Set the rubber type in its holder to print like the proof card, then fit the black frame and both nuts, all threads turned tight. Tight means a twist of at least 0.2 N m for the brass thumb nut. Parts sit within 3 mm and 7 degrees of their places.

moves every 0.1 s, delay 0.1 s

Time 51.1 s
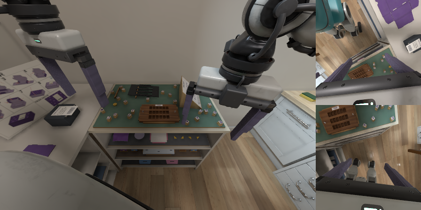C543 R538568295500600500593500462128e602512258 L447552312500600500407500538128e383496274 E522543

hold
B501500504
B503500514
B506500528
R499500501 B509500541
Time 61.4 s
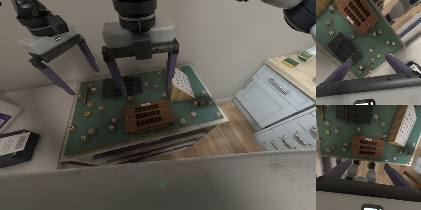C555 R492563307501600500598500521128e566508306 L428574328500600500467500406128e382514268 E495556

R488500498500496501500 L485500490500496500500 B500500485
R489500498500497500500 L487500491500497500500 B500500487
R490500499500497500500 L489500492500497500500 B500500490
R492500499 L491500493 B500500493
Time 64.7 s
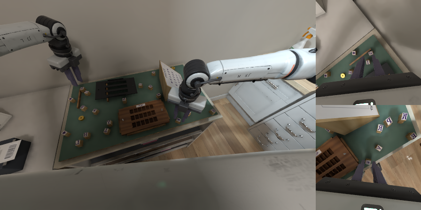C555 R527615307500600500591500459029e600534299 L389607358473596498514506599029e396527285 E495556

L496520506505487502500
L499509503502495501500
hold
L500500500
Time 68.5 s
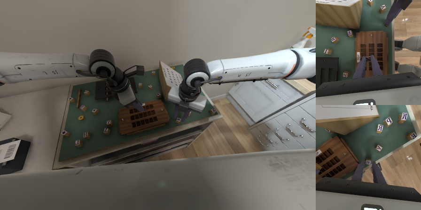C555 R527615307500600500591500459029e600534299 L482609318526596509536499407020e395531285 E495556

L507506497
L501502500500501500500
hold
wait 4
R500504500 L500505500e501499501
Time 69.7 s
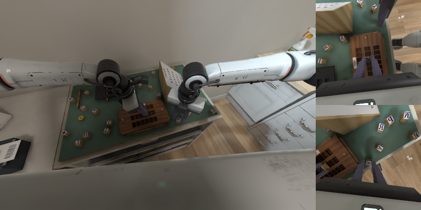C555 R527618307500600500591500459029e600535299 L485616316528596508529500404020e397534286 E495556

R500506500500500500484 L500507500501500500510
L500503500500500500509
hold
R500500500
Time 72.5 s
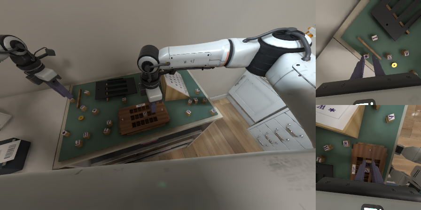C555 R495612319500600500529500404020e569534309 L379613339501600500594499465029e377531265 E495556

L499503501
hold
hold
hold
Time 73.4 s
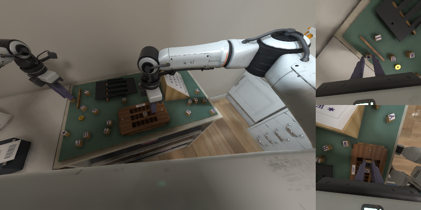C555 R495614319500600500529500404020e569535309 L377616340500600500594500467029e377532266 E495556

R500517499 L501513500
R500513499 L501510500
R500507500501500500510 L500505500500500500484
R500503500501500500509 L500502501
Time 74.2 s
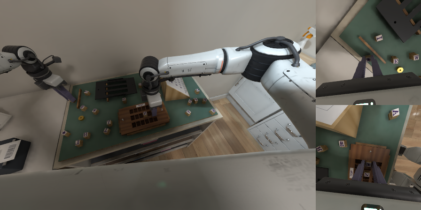C555 R495620319500600500529500404029e568538309 L378621340500600500594500467020e378535267 E495556

R504485502500502500500 L505483499500501500504
R517475505500508500500 L519470495500506500500
R532470509500514500500 L535463492500511500500
R548478515500520500500 L552469489500516500500e498484496
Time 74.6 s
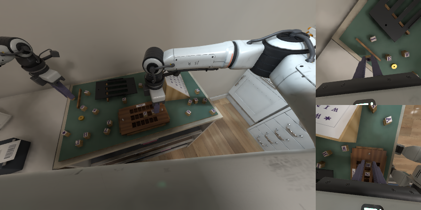C555 R500612321500600500521500402029e572535309 L384611338500600501592500461020e377531265 E495556

R560490518500526500500 L565481486499519500500e502489502
R565498520499529500500 L570492484499521500500e506493508
R565501520499528500500 L572498484499522499500e510496514
R559508519500526500500 L572500485499522499500e515497520
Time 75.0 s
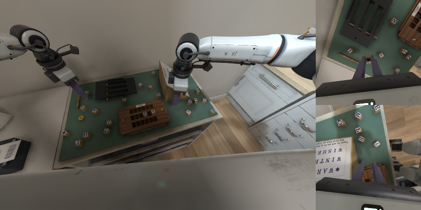C555 R526608329499600500482500402029e593532303 L412604332499600501577501436020e377526265 E495556

R550515517500523499500 L572501485499522499500e519498524
R533518513500515499500 L572501485500522499500e524497527
R516515509500507499500 L571502485500521499500e530497530
R505509504500503499500 L566508485500520499500
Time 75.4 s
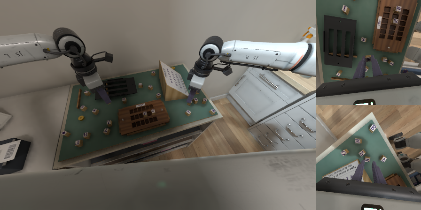C555 R545614335499600500455500411029e607534295 L443604326499600501551501414020e386525276 E495556

L558515487499518499500
L539518491500512499500
L521517496500506499500
L508510499
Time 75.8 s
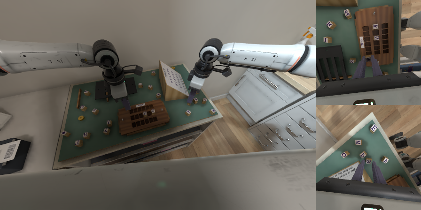C555 R545615336500600500453500412029e607535295 L465610321500600500530500405020e399527287 E495556

hold
L499500500
hold
hold
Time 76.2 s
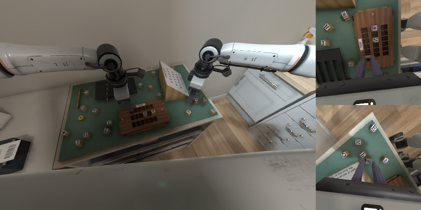C555 R545615336500600500453500412029e607535295 L466612321500600500529500404020e400528288 E495556

R500504500 L500505500
R500508500500499500500 L500510500
R500511500 L500515501
R500512500 L500517500
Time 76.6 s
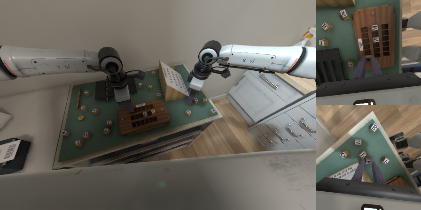C555 R545617336500600500454500411029e607535295 L466615321500600500529500404020e400529288 E495556

R500510500 L500513500
R500506500500500500484 L500507500501500500510
L500503500500500500509
hold
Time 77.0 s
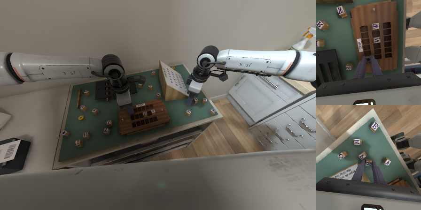C555 R545621336500600500454500411029e606537295 L466620321500600500529500404020e401532288 E495556

hold
hold
hold
R500498500 L500499500
R499492499500500500504 L500493499
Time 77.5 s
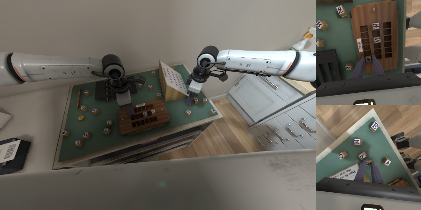C555 R545621336500600500454500411020e606537295 L466620321500600500529500404029e401532288 E495556

R495485497500498500500 L499486496500499500500
R483478488500493500500 L495476485500495500500
R468475479500488500500 L486470475500490500500e480482485
R452483473500484500500 L465477473500485500500e466484472
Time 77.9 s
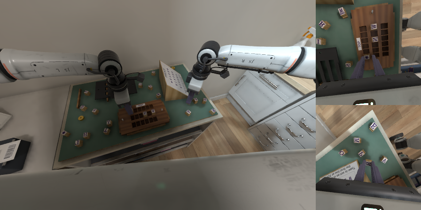C555 R542615333500600500458500409020e606535295 L465614318500600500533500405029e398529287 E495556

R439493472500481500500 L446490474500481500500
R432500476500479500500e449499524 L437498477499479500500
R430500483500478500500e441498522 L435500478499479500500
R430500491499478500500 L435501479499479501500
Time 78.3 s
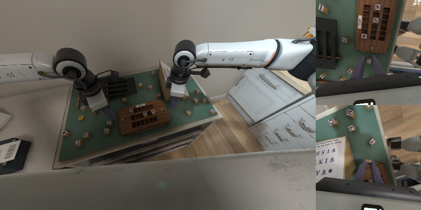C555 R517611322500600501485501401020e589533304 L445608307501600501557500418029e380526269 E495556

R429500499500479501500 L434501480500479501500
R434501506500480501500 L434500480500479501500
R442501510500482501500 L435501480499480500500
R461503509501488502500 L440508482499482500500
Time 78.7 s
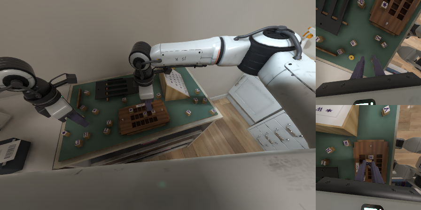C555 R487611321501600499517499402020e560534309 L416608297500600501580500440029e366530241 E495556

R480505506501494502500 L449516484499484501500
R494504504501498501500 L467517490500489502500
R499502502 L483515496500494501500
L493509498
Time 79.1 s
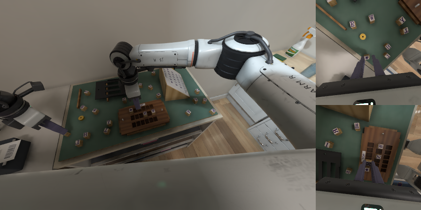C555 R475612324500600500529500404020e548536308 L394613291500600501592500460029e364533223 E495556

hold
hold
hold
hold
R500505500 L500503501
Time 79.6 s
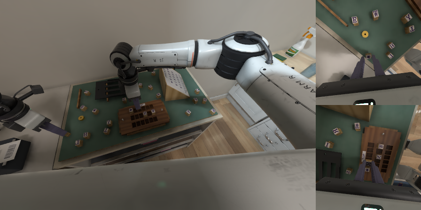C555 R475612324500600500529500404020e548536308 L392615290500600500592500462029e364534222 E495556

R501510500 L501507501500499500500
R501515500 L501511500
R500516500 L500513500
R500513500 L500510500
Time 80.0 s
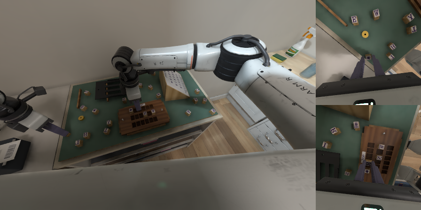C555 R476616324500600500529500404020e548538308 L393618290500600500593500463029e364534223 E495556

R500507500500500500510 L500505500500500500484
R500503500500500500509 L500502500
hold
hold
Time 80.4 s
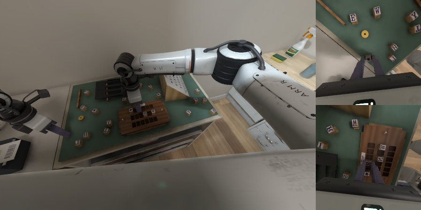C555 R476620324500600500529500404028e548540308 L393621290500600500593500463029e364534224 E495556

hold
hold
R500499500 L500498500
R500493500 L502492501
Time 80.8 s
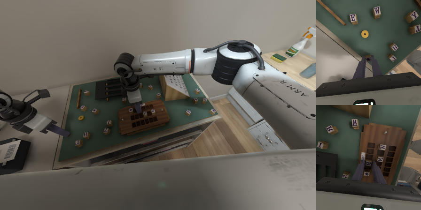C555 R476620323500600500529500404029e548540308 L393621290500600500593500463020e364534224 E495556

R502485501 L506485502500502500504
R510473502500502500500 L520478507500505500500
R521462503500505500500 L536475514500509500500e502492528
R540457507500508500500 L552483520500514500500
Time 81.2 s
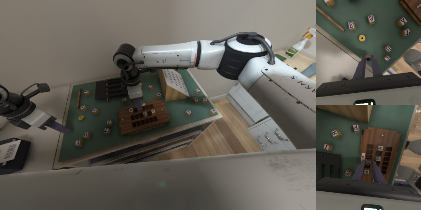C555 R479611324500600501527500404029e551536309 L399614293500600500591500458020e364533226 E495556

R556457509499511500500 L563494524500516500500
R565459510499513500500 L567499526500517500500
R569462511499514500500 L568500526500518500500e529485569
R570474510499515499500 L568500526500517499500e538484567
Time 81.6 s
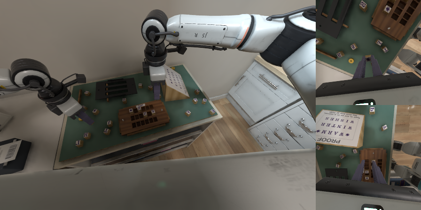C555 R503593328499600501510501401029e573526308 L426611303499600500578500437020e369531251 E495556

R570489510499515499500 L568499526500517499500e544492561
R569507511499514499500 L568500526500518499500e547498554
R569521511499514499500 L568500526501518499500
R569534511500514499500 L568500527501517499500
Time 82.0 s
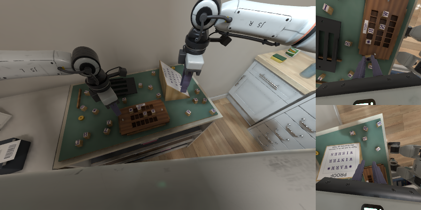C555 R534590333499600500488500401029e598524300 L456610315499600499558500419020e389526279 E495556

R568541511500514500500 L567500526501517499500
R560543509500513500500 L563500524501516499500
R550541507500511499500e521513480 L555501522501514499500
R531531505500506499500e511506489 L536504515501510499500
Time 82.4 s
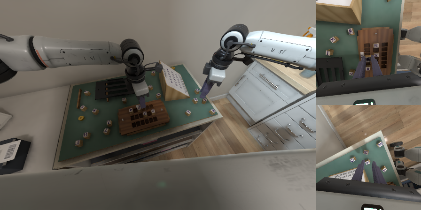C555 R561608337499600500468500405029e616532287 L484611325499600499536500407020e414528295 E495556

R514519503500503499500e504505495 L518506508501505499500e511504502
R504508501 L506504504501502499500e508499502
L501501502e504497501
hold
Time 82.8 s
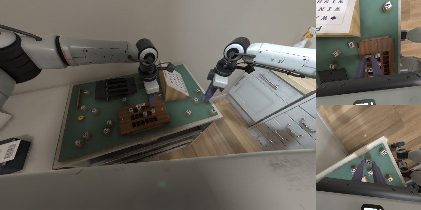C555 R568615338500600500464500407029e619535284 L492612329500600500529500404020e425529298 E495556

R500500500
hold
hold
hold
R500504500 L499505500
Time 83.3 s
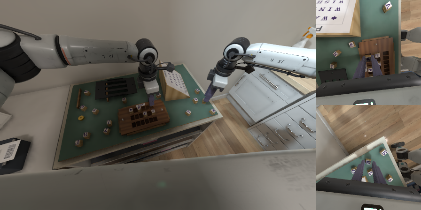C555 R568615338500600500464500407029e619535284 L492612329500600500529500404020e425529298 E495556

R500508501 L499510500
R500511501 L500515501
R499512500 L500516501
R500509500 L500513500
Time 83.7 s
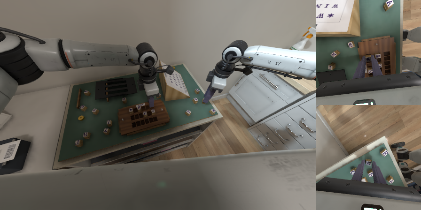C555 R568618338500600500464500407029e618536285 L492616329500600500529500404020e425531298 E495556

R500505500500499500484 L500508500500500500510
R500502500 L500504500500500500509
R500501500
hold
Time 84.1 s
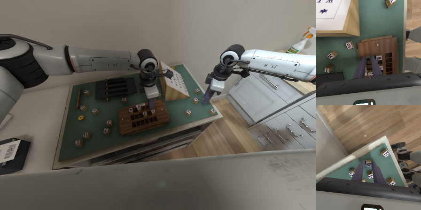C555 R568621338500600500465500406029e618537285 L492620329500600500529500404020e426533298 E495556

hold
hold
R500499500 L500498500
R500493499501501500500 L499492500
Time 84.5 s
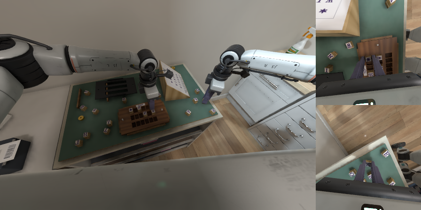C555 R568621338500600500465500406020e618537285 L492620329500600500529500404029e426533298 E495556

R497486497501504500504 L494484499500501500500
R485478494500513500500 L479475497500505500500
R469474491499524500500 L462470496500508500500
R452482490499535500500 L447478495500511500500
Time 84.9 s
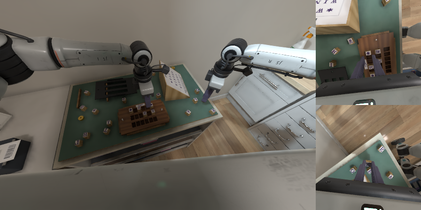C555 R563614336500600501451500413020e618535285 L485611328500600501524501403029e421529297 E495556

R441493490500543500500e471496526 L436491493499513500500
R435499490500547500500e463498529 L430499492499515501500
R433500490500549501500e456502529 L429501492500515501500
R432500490500550501500e451504527 L429500492500515501500
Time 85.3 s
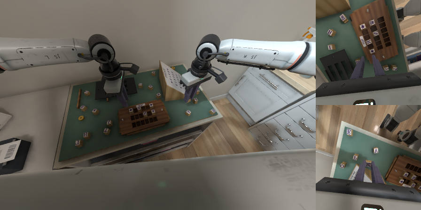C555 R537611332501600500408501460020e605534296 L457608325500600501504501400029e398526286 E495556

R432500491500550501500e447503524 L428500493499515501500
R433501490500551500500 L432507493499514500500
R433500490501551500500 L440514493500513500500
R433499490501550501500 L459517495500509501500
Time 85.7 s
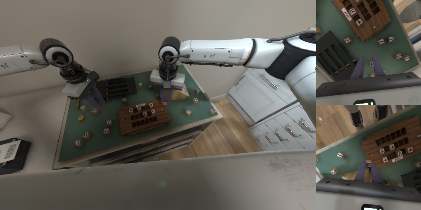C555 R507611328501600499406501535020e582535307 L427610322501600500482501402029e379527268 E495556

R433500491501549501500 L478516498500505501500
R438501492500546501500 L491510499
R446501492500540501500 L497504500
R464503494501528501500 L500500500500500501500
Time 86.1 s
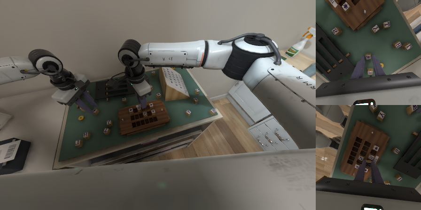C555 R479611323500600499451501587020e555537309 L418615320501600500476500403029e375530261 E495556

R481505498501515501500
R493504500500506501500
R498502500500502500500 L501500501
hold
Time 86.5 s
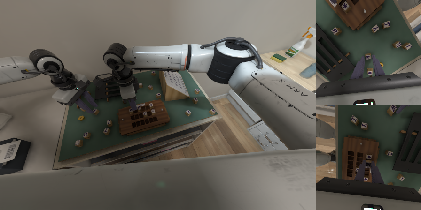C555 R471612322500600500471500596020e544539307 L418615321500600500476500403029e375530261 E495556

hold
hold
R501504500 L500504500
R501510500 L500508501
R500515500 L500511501
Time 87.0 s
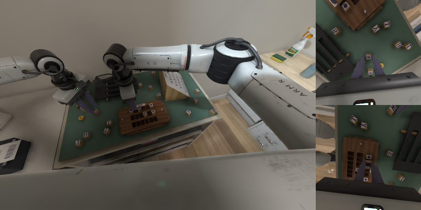C555 R471613322500600500471500596020e544539307 L418616321500600500476500403029e375531262 E495556

R500517500 L500512500
R500513500 L500509500
R500507501500500500510 L500505500500500500484
R500503500500500500509 L500502500
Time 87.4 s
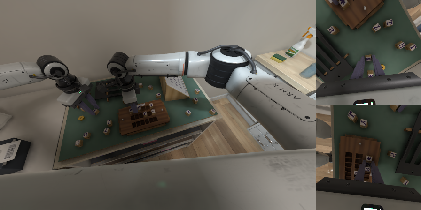C555 R471619322500600500471500596020e544542307 L418620321500600500476500403029e375532263 E495556

L500501500
hold
hold
hold
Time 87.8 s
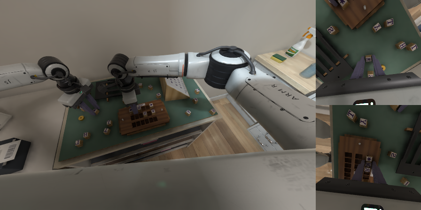C555 R471620322500600500471500596029e544543307 L418621321500600500476500403029e375533263 E495556

hold
hold
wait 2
R500499500 L500499500
R502493500 L501493500
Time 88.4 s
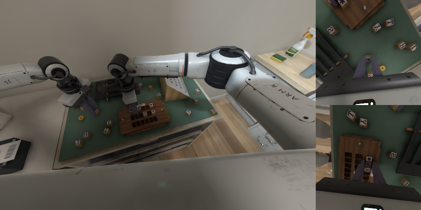C555 R471620322500600500471500596029e544543307 L418621321500600500476500403020e375533263 E495556

R506484501500499500500 L505486501500499500504
R520474502500496500500 L519478502500496500500
R537470503500494500500 L535474503500493500500e511487516
R555479504500491500500 L551482504500489500500e521488528
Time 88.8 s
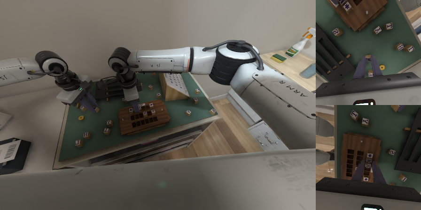C555 R475613323500600500468500595029e549539308 L422615321500600500478500402020e376531264 E495556

R567491505500489500500 L562493505499486500500
R571498505499488500500 L568499506499485500500
R572500504499488499500e566496487 L569501506500484499500
R573501502499487499500e564493481 L568500506501484499500
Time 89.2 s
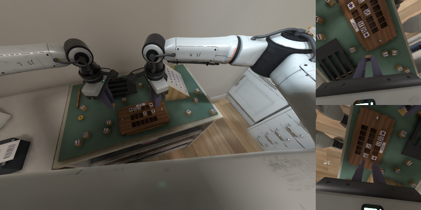C555 R502607325499600501454499589029e576535308 L447610324499600499498499400020e389527279 E495556

R571502500499487499500e561496475 L567500506501484499500
R564508492499489499500 L562501506501485499500
R552514484500491499500 L554501505501488499500
R531518483500493499500 L536504503500492499500
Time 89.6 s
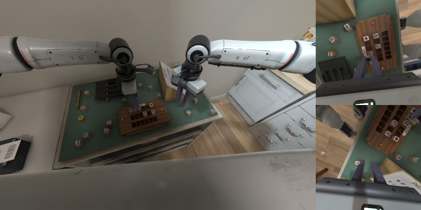C555 R533609324499600500438499579029e603534297 L476611326499600500521500402020e411528293 E495556

R513516487 L518505502500496499500
R503509493 L506504501
R500503498
R500501500500500500500
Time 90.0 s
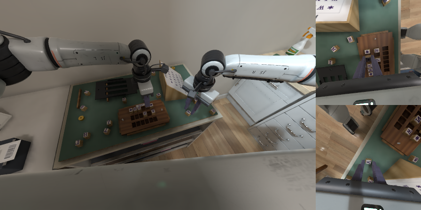C555 R541615318500600500434500575029e611537291 L487612327500600500529500404020e420530297 E495556

R500500500
hold
hold
hold
R500504500 L499505501
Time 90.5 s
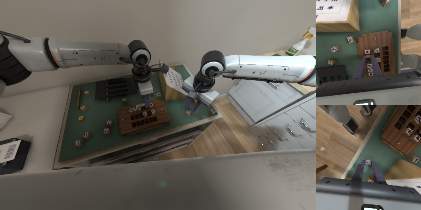C555 R541615318500600500434500575029e611537292 L487612327500600500529500404020e420530297 E495556

R500508500 L499510501
R499511500 L500515500
R499512500 L500517500
R500510500 L500513500500499500500
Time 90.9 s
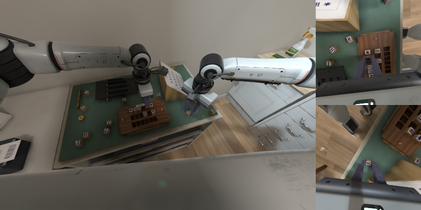C555 R541618318500600500434500575029e611538292 L487616327500600500529500404020e420532297 E495556

R500506500500500500484 L500507500500499500510
R500502500 L500503500500500500509
hold
hold
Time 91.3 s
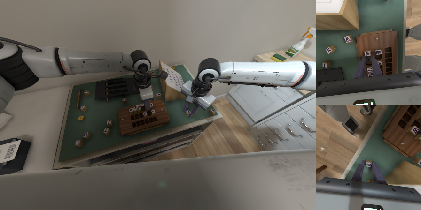C555 R541621318500600500434500575029e610540292 L487620327500600500530500404020e420534297 E495556

hold
hold
R500499500 L500499500
R499492500500498500504 L500493500
R496484501500495500500 L498485500
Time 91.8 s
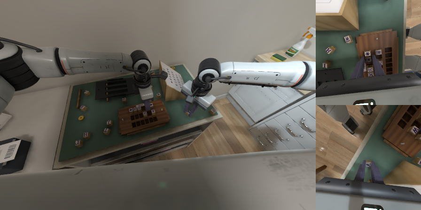C555 R541621318500600500434500575020e610540292 L487620327500600500529500404029e420534297 E495556

R488477502500484500500 L490473502500497500500
R478475502499472500500 L479462506500492500500
R469483504499460499500e474488519 L461457511500486500500
R462495504500451500500 L446457515500482500500
